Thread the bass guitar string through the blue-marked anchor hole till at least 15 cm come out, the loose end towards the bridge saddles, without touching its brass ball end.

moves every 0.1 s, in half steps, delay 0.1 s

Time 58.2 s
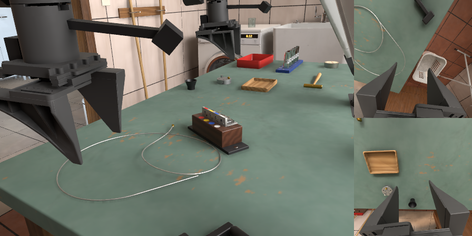C522 R536535463500600500456500410075 L471536329501600500457500410075

hold
L507506508499492497500
L518516519499478493500
L527524528500466489500
L532526532500462489500
L532524532500462489500
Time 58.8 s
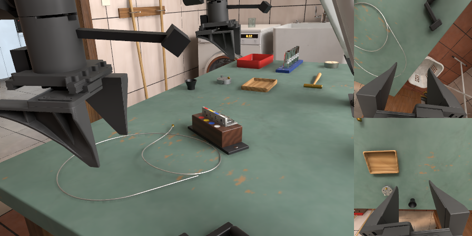C522 R536535463500600500456500410075 L475539333505600501470502405075

L532526532499460488500
L530526531499460488500
L530526531499460488500
L530526531501462487500
L531528534501462487500
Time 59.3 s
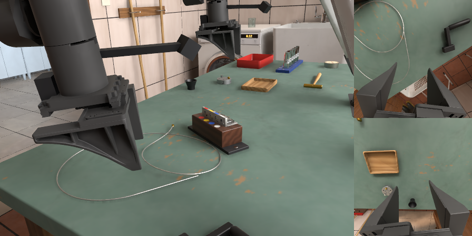C522 R536535463500600500456500410075 L482545340514599503502503400075

L530530536499462488500
L528528535499460488500
L526526534500460489500
L528526535500462489500
L522518525500470491500
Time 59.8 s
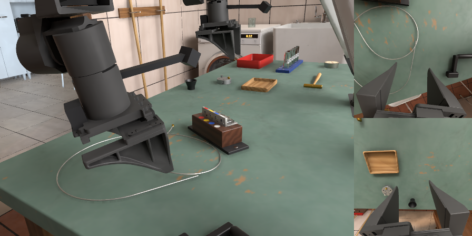C522 R536535463500600500456500410075 L489551348521597509533501406075

L513510515
hold
hold
L498502499501500498460
L495520496499504497460
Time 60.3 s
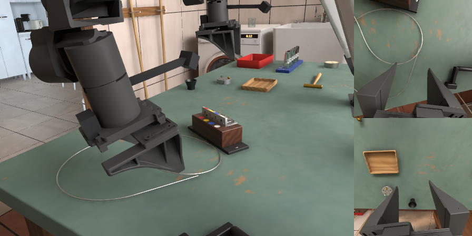C522 R536535463500600500456500410075 L491553350523597511542500409074

L492538490497510497460
L492546490497510497472
L493542490497508497500
L495534496
L496526498
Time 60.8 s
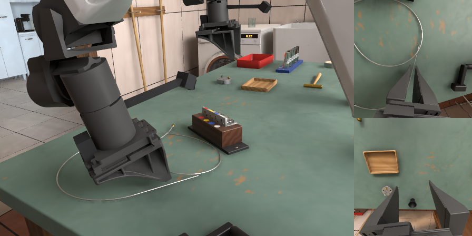C522 R536535463500600500456500410075 L489561348527596507537497407012

L498516499
hold
L500506500500502500488
hold
L496506498
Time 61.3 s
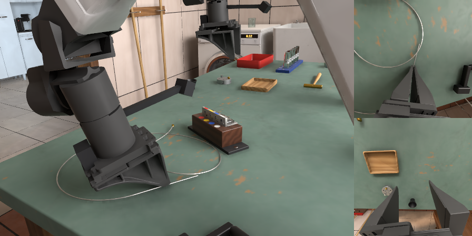C522 R536535463500600500456500410075 L490563348528596508536497407000

hold
L486504496
L471500487
L454488481
L449476477
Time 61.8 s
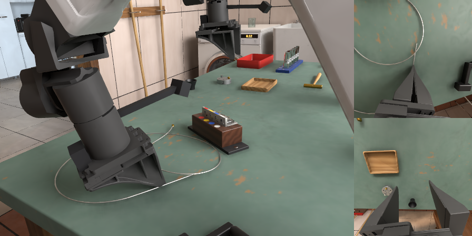C522 R536535463500600500456500410075 L487563347528596507536497407000

L462458487
L483436503
L499438513
L505462509
L503484503
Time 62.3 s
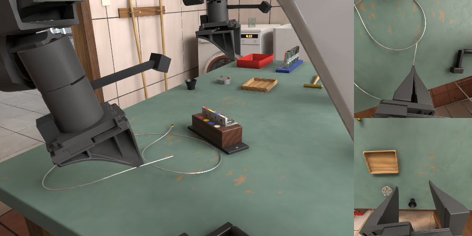C522 R536535463500600500456500410075 L481552346527596507536497407000

hold
hold
hold
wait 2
L516498538508498501500
L531496576518498504500
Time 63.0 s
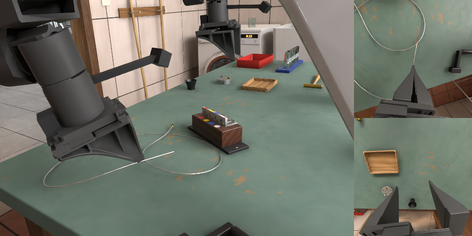C522 R536535463500600500456500410075 L481551347527596507536497407000

L541498598525496503500
L543498599527496503500
L545500599527498503500
L545500595525498503500
L549502575517498501500
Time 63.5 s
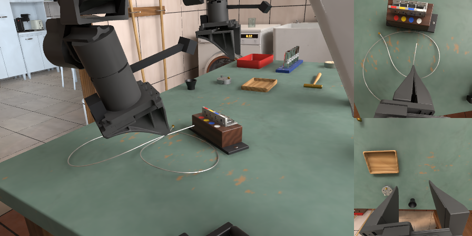C522 R536535463500600500456500410075 L491551369523593527538517409000

L548502553
L538502533
L525500518
hold
L505498504
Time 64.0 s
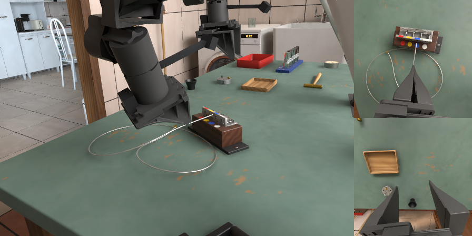C522 R536535463500600500456500410075 L499551379523592532538522410000

hold
hold
L500500500
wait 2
L499502502
L499504502
L500506500
L502508501
L502508501
L501508503
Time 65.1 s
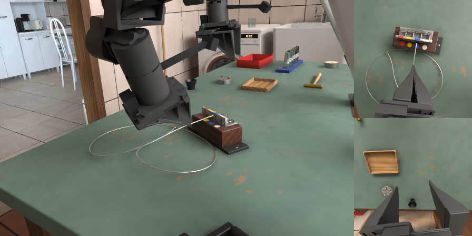C522 R536535463500600500456500410075 L500552379523592532538522410000

hold
hold
L500502500
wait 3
R493500473491490505460 L501500503
R485498445482478510460 L505500504
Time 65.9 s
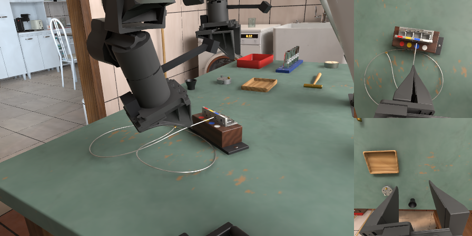C522 R536535463500600500456500410075 L500553379523592532538522410000

R482500428478472514460 L506500505
R484500425478470514469 L507500503
R482500424478470514500 L507498503
R479496425476470513500 L507500503
R479496425476470513500 L510500507
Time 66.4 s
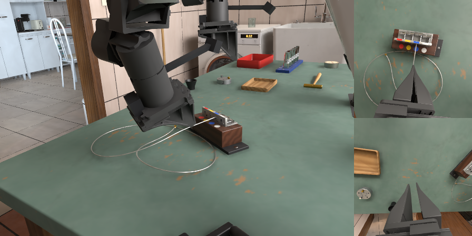C522 R532535448492598483476482405016 L501553380523592532538522410000

R481496426476470515500 L517498510503500499500
R482496428477470516500 L524496515504500495500
R481496426478470514500 L527496517503500493500
R481496426478470514500 L529496518503498493500
R482496424476470513500 L529496518503498493500
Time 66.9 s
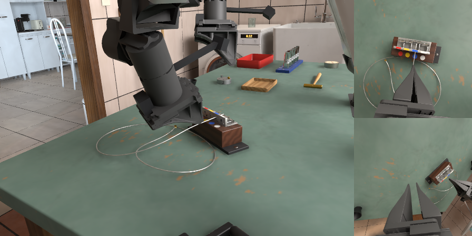C522 R528534430488592462502462407016 L506553383526591534539522410000

R483496426476470513500 L526496516503500493500
R483496426476470513500 L517496510
R483496426476470513500 L510498507
R486500425478470514500
R489514431484478510500
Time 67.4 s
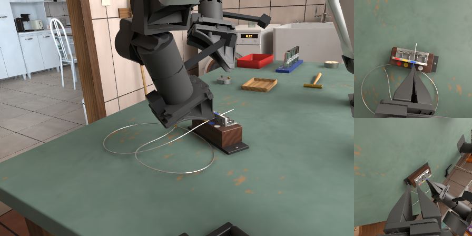C522 R524533413490581443528447420016 L511552385529589535540522411000

R491530439490486507500
R494546447
R495550454
R498536471
hold
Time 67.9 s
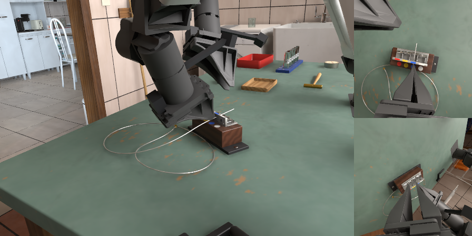C522 R522540399492576436539443428016 L511552385529589535540522411000

R502504496
hold
hold
R500510487497504503500
R502520472492506507500
R500524465491508511500
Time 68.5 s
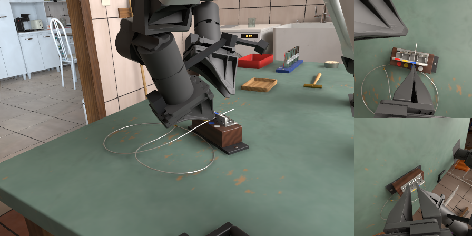C522 R522543396492576435539443428016 L511552385529589535540522411000

R500522465491506511500
R501522470494504508500
R502522477
R500516485
hold
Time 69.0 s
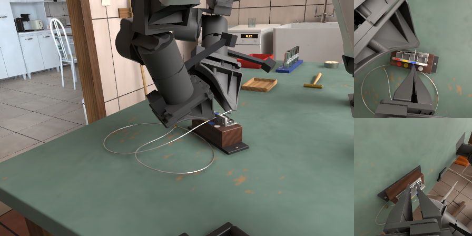C522 R522549389484571432540442429016 L511552385529589535540522411000

R501502498
hold
R500502500500502500484
hold
hold
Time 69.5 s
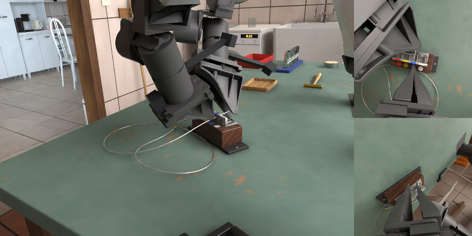C522 R522549388484571432540442430016 L511552385529589535540522411000

hold
hold
hold
L501498503501500498526
hold
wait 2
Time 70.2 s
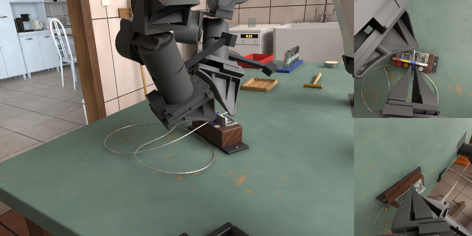C522 R522549388483571432540441429000 L511552386529589535540522411021

L494484495
L481456485
R506498505502498501500 L467438465498500504500
R522496514504496502500 L451438443493500510500
R533496524512492503500 L441448427486502516500
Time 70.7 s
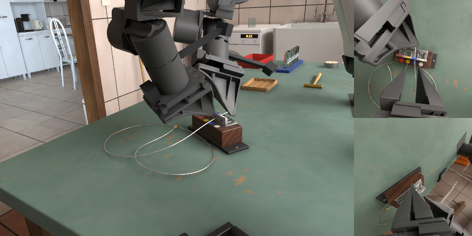C522 R522549388483571432540442429000 L507546383529589535540522411026

R537500530522486505500 L433458415482504520500
R535502534529482509500 L429464409478504523500
R532504536533480510500 L430466407478504523500
R532504536534480511500 L430466407478504523500
R532504536534478511500 L430466407478504523500
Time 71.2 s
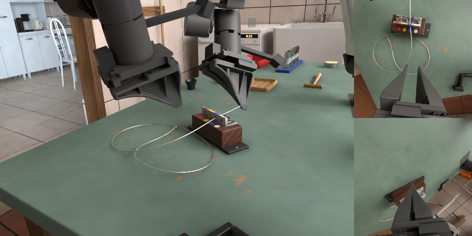C522 R530549395486581443551457426000 L492536364514597521535515408026

R535506538533478510500 L444472424483502519500
R542508543533478510500 L470482455491502511500
R550512554533478510500
R557514563533478510500
R561516569533478510500
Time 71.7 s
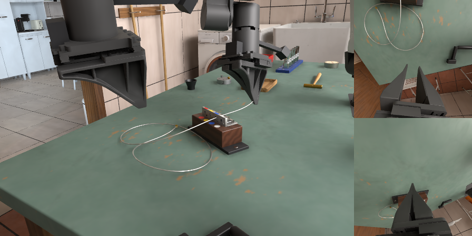C522 R539551405487592464567482428000 L482531350503599510532509406026

R561516569533478510500
R537514569529476509500
R495514568520472505500
R456512559512468503500
R433510542508464501500
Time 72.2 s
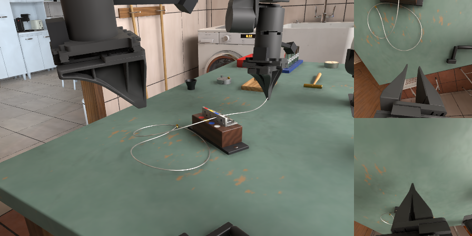C522 R548554421485598484580502440000 L482531350503599510532509406026

R422510531507464499500
R417512524507466499500
R415516518505474498500
R414516511503484497500
R431512506
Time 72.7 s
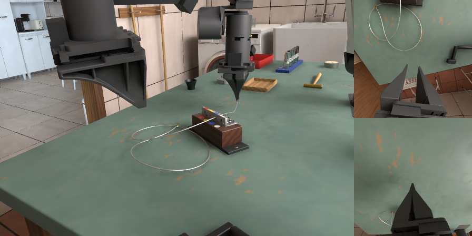C522 R530557428488598485593506464000 L482531350503599510532509406026

R463506503
R488502501
hold
R499502502502500501500
hold
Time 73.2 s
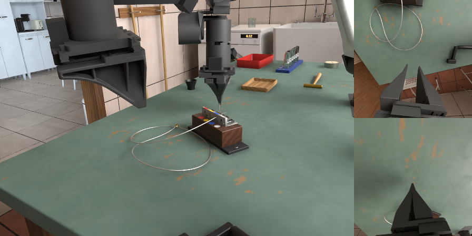C522 R521558429490598486594505467000 L482531350503599510532509406026

hold
R500500500
hold
R499500502500500500534
hold
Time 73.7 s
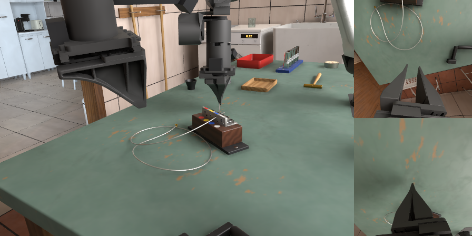C522 R521559429489598486594505467000 L482531350503599510532509406026

hold
hold
R500498500500500500522
R504476506
R511448514500500500520
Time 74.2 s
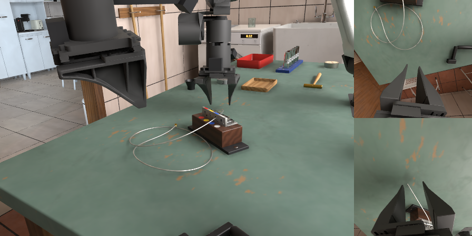C522 R521559429489598486594505467055 L482531350503599510532509406026

R522432525
R533430535
R539432540
R541434541
R530454531
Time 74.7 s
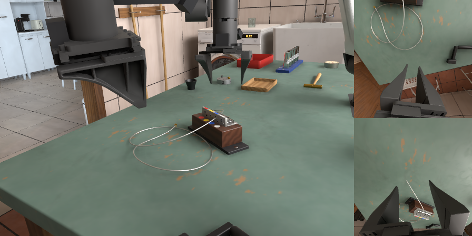C522 R526545435490599486594505467075 L482531350503599510532509406026

R515476516
hold
hold
hold
hold
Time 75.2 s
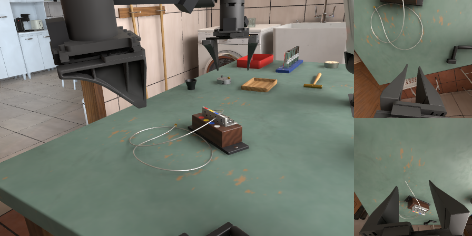C522 R530539440490599486594505467075 L482531350503599510532509406026

hold
hold
hold
hold
hold
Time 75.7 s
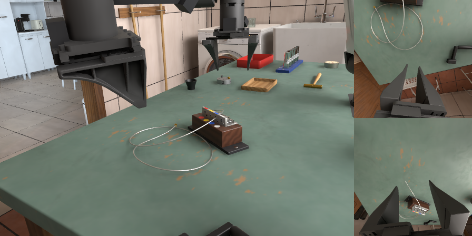C522 R530539440490599486594505467075 L482531350503599510532509406026

done
